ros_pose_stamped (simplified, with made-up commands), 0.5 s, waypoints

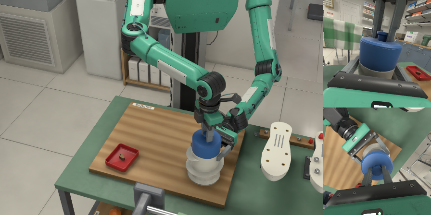R 781 -115 219, 1 1 -100, 98 22 1, 28. L 778 -112 142, 68 -73 0, -73 -68 0, 98. Base. Camera 1753 -402 1184, -76 10 -64, 14 99 -1
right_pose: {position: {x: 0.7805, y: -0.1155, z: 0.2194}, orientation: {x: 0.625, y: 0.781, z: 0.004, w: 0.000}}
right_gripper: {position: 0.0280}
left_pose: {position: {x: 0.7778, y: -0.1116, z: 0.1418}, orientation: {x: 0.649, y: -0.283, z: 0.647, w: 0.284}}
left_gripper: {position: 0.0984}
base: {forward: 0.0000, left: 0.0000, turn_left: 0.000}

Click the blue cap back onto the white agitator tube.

right_pose: {position: {x: 0.7803, y: -0.1154, z: 0.2221}, orientation: {x: 0.625, y: 0.780, z: -0.001, w: -0.002}}
right_gripper: {position: 0.0600}
left_pose: {position: {x: 0.7780, y: -0.1120, z: 0.1401}, orientation: {x: 0.651, y: -0.288, z: 0.644, w: 0.281}}
left_gripper: {position: 0.1100}
base: {forward: 0.0001, left: 0.0000, turn_left: 0.000}
